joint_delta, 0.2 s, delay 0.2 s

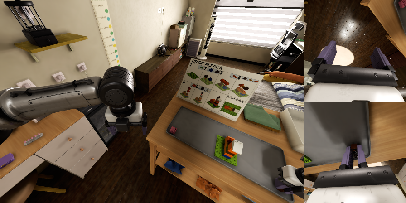R joints 116 102 -125 119 81 -85 56, 314 -529 28, -1 0 -100, -61 -79 0, 14. L joints 107 30 -86 110 108 -97 82, 442 78 252, 0 0 -100, 0 -100 0, 94. Torso joints 295. Base. Camera 242 0 571, 72 0 -69, 0 -100 0

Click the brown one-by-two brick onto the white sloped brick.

R513495574513544423474492 L500500500499500500500500
